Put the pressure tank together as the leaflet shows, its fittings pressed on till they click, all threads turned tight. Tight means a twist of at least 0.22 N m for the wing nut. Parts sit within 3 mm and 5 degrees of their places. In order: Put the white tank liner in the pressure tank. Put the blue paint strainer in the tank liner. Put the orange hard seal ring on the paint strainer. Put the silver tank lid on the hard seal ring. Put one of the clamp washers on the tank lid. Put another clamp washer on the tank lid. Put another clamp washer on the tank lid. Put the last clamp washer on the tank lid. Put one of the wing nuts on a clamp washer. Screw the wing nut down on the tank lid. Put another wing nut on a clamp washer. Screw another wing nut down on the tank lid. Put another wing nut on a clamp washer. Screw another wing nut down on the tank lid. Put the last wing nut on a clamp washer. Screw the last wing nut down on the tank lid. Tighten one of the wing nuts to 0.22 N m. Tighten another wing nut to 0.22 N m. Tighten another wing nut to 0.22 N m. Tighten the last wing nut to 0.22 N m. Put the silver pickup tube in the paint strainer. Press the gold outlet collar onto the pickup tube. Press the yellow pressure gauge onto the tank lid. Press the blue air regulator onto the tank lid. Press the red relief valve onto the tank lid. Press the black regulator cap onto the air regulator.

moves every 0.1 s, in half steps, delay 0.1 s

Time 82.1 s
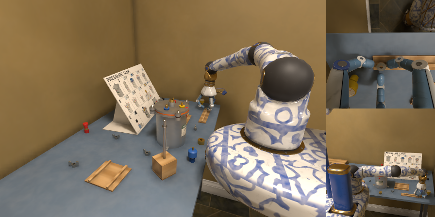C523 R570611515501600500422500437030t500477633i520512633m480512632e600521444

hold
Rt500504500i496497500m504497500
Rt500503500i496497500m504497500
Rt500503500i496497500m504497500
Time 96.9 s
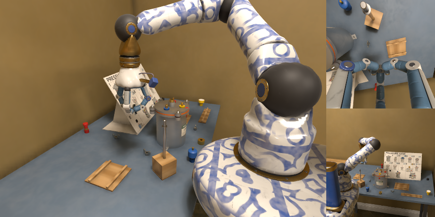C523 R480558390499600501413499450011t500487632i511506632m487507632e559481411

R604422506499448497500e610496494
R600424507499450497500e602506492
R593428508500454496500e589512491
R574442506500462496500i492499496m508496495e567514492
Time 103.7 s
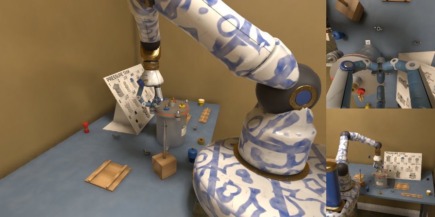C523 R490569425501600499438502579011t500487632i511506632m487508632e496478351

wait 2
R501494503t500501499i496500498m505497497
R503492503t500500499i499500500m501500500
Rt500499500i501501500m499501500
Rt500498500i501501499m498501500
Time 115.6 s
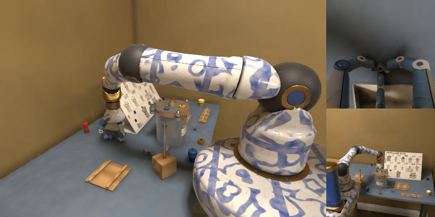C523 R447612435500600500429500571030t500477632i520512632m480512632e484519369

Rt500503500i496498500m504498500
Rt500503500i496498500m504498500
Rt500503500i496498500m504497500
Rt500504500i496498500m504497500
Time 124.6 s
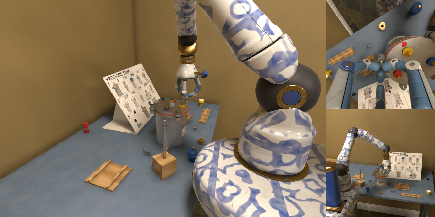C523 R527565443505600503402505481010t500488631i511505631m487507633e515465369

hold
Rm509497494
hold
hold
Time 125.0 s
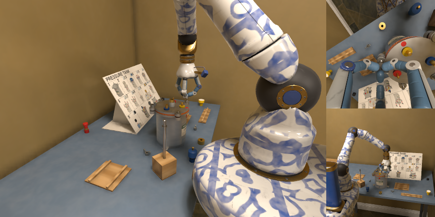C523 R527565443505600503402505481010t500488631i511505631m487507634e515465369

R502506496501500498500t500502499
R501512494503500497500
R500512496
R499512497
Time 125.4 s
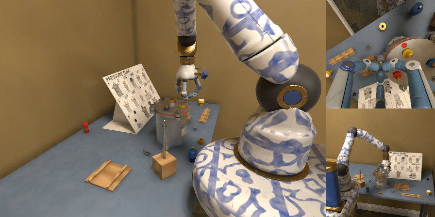C523 R527567442506600505402507481010t500488631i511505631m487507633e514465368

R500512500i493499496
hold
hold
R498494499
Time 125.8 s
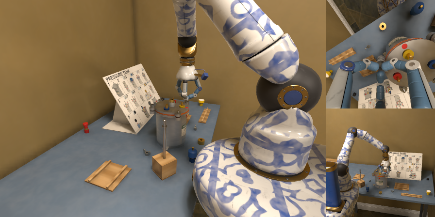C523 R527567442506600505402507481010t500487631i511504631m487507632e514465369

R498486499e496500494
R499484502e495500496
Rt500504498i492500496m509496494e499500497
Rt500503498i495499498m503497498
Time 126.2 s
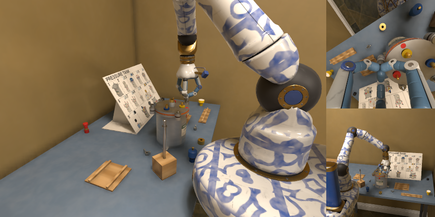C523 R527565442506600505402507481001t500490630i508503629m493505629e514465368

Rt500503499
Rm503498499
hold
Rt500503499m504498499
R500500500i495499498m504498498
Rt500501502i499502503m500500503
Rt500498502i503503503m497502503
R499500502499500502500t500491502i508507503m491505502
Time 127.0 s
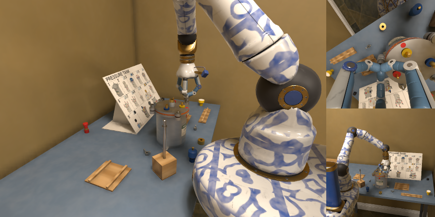C523 R527565442506600505402507481000t500491632i507503630m493504631e514465368

R499500502t500486501i515511503m487507501
R499498502497500503500t500479501i521515502m485509500
R499496502496500505500t500483500i520514501
R499494502496500505500t500493500i508505500m493504500
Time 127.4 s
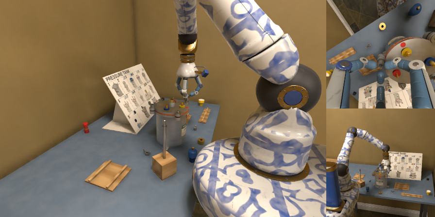C523 R527564442504600503402505481034t500474633i523514633m480512632e515465369

R499496502496500505500t500500499i499499500
R499496502t500503500
R500496500498500504500
R500498500498500504500
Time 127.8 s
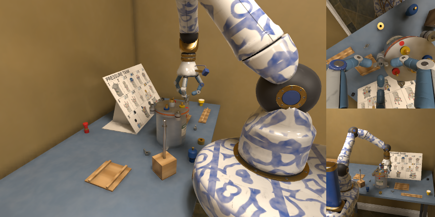C523 R527564442501600501402502481041t500472632i526515633m476514633e516464370

Ri499499500
hold
R500498500
hold
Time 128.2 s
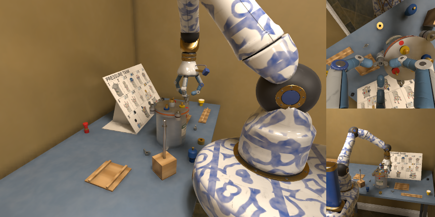C523 R527564442500600500402500481040t500472633i524514632m476514633e517464371

hold
hold
R500512500500490500500
R503522499500482500500
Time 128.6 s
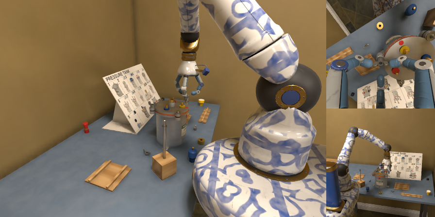C523 R527564442500600500402500478040t500472633i524514632m476514633e517464371

R502524501500486500500
R500520500
R500512500
hold
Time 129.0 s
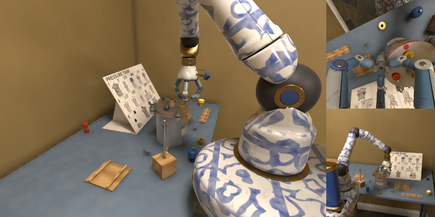C523 R527569443500600500404500472040t500472633i524514632m476514633e517465373

R501500498
hold
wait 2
Rt500505500i496497500m504497500
hold
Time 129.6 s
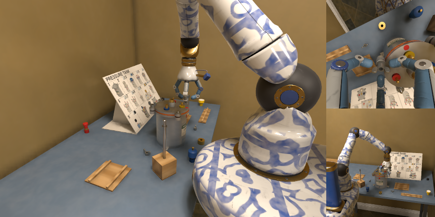C523 R527569442500600500404500472040t500472633i524514632m476514633e517465373

Ri496498500m504497500
Rt500503500i496498500m504498500
Rt500503500i496498500m505498500
Ri496498500m505498500
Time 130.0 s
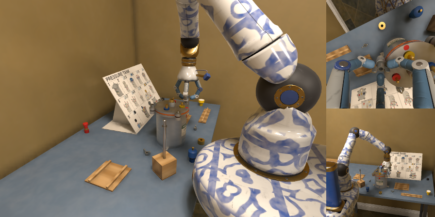C523 R527569442500600500404500472028t500478633i519511633m481511633e517465373

Rt500503500i496498500m504497500
Rt500504500i496498500m504497500
Rt500504500i501500500m504497500
Rt500504500i501501500m505498500
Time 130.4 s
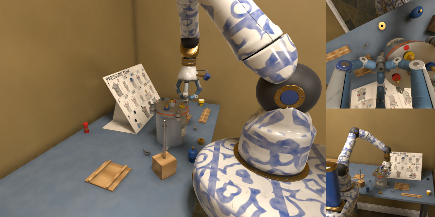C523 R527569442500600500404500472019t500481633i516509633m486508633e517465373

Rt500505500m505498500
Rm500500499
Rt500501499i498499499m502499499
Rt500502497i495497497m505497496
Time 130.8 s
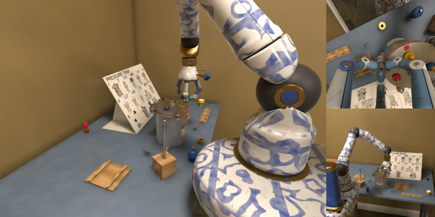C523 R527568442500600500404500472017t500484634i517510633m488507633e517465373

Rt500504496i492496496m508495495
Ri494497496
R500500500500502500500i496500499m506497497
hold
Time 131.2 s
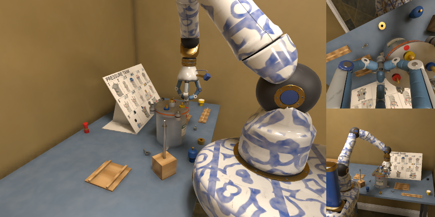C523 R527569442500600500404500472014t500484632i514507631m489506632e517465373

R499502502500526500500m506497496
R499502502500564500500t500503498e473518497
R500502500498592499500
R500502500499602497500i494501498m506495496
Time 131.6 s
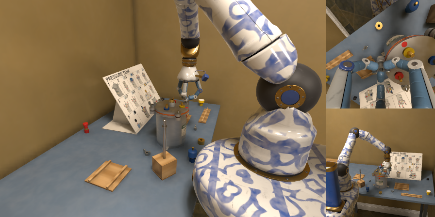C523 R527569442500600500400500503013t500486631i515506632m489507632e513468372

R500502500499606497500t500503498i493502497m507495495e463534495
R499502502499606497500
R499504502498606499500m508494495e464536497
R501502503498608499500m507495495
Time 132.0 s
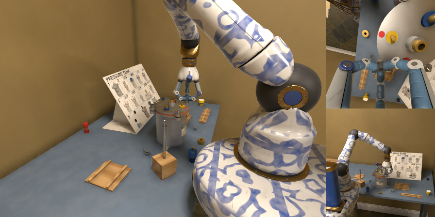C523 R527569442500600500431500572012t500486631i515506631m489506632e505475371

R501502503499606497500t500503499e468538499
R501504503499606497500i493503498
R501504503499606497500e471538501
R501504503498608499500
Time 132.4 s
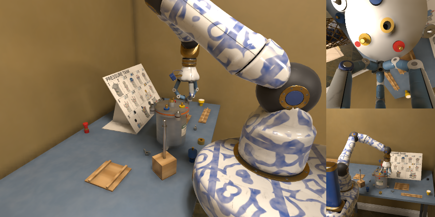C523 R527569442500600500502500600012t500486632i514505631m489506632e499482370

R501502503498584499500
R503498503500542500500e491516500
R503496503
R501496503500500500500i494504499m509495494
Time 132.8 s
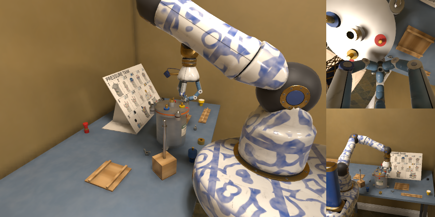C523 R527568442500600500548500587012t500485632i514505631m488505632e496486370

hold
hold
R504496502
R504494502
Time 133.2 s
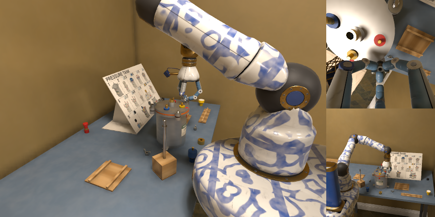C523 R527568442500600500548500588012t500485632i514506632m488505632e496486370

hold
R503494503
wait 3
R501496503t500502499i497502499m505498497
R499498502t500499500i499500500m501500500
R499498502500498500500i501501500m499500500
Rt500498500i502501500m499501500
Rt500498500i503502500m499501499
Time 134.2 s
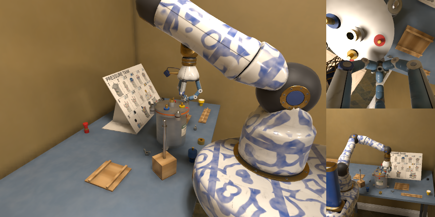C523 R527568442500600500548500588016t500483633i515506632m486505634e497486370

Rt500497500i503502500m498501499
R497496507t500492500i507506500m492506499
R494492513t500487500i511508500m488509499
R496488518t500486503i514510506m485511504
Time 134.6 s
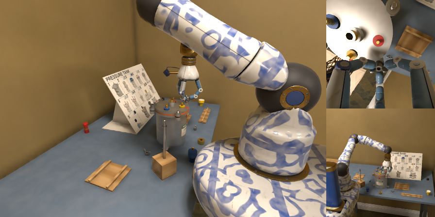C523 R526567444500600500547500588031t500475633i521511632m480510632e497486371

R497486521t500486508i516510512m485510511
R499488523t500484513i516510513m486509513
R499492523i510506509m489506510
R499496522t500493505
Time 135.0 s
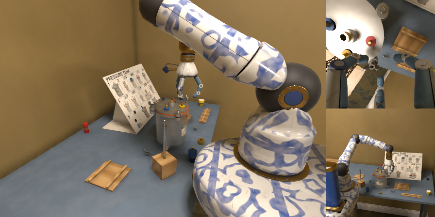C523 R526565449500600500548500588073t500456645i540523646m462522645e498486374

R499498522m498501501
R505498524
R509498528t500499500
R517500527t500499500
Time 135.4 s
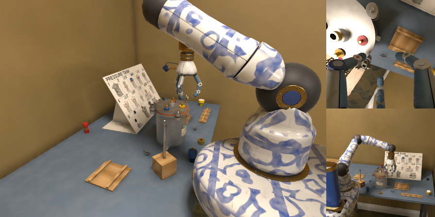C523 R526564453500600500548500588076t500454646i541523647m460523646e499487377

R523500521e509508524
R527500514
R527500508
R527500499
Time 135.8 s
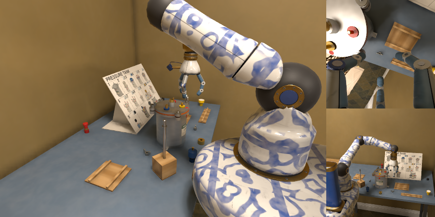C523 R531564457500600499547501588078t500452647i541523647m460523646e502488383

R528500491
R525500483t500502500
R519500478
R510500472
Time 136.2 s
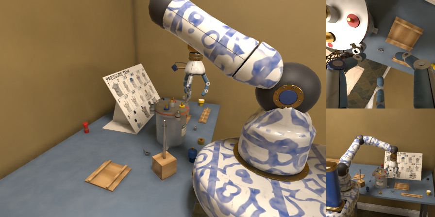C523 R536565455500600500548500588076t500455646i541523647m460523646e503487383

R501500472
R497498481t500497500
R499498493
Rt500496500e494508499
